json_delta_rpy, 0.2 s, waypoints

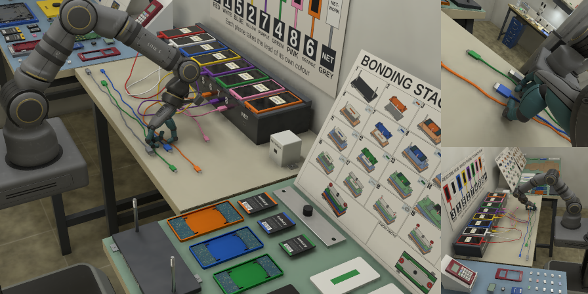R 381 -135 -2, 6 -21 -98, -100 -1 -5, 12, tips 14 24 89, 14 59 91, 5 36 62. Base. Camera -94 -1317 802, 41 74 -54, 88 -47 2

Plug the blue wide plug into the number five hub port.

{"arm": {"position": {"x": 3.6, "y": 0.4, "z": -2.1}, "rotation": {"roll": 0.0, "pitch": 0.1, "yaw": 0.0}, "grip": 0.26, "thumb": {"thumb_x": -0.9, "thumb_y": -7.2, "thumb_z": 2.2}, "index": {"index_x": -1.7, "index_y": 4.9, "index_z": 0.8}, "middle": {"middle_x": 0.2, "middle_y": 0.1, "middle_z": 0.6}}, "base": {"forward": 0.1, "left": 0.1, "turn_left": 0.0}}
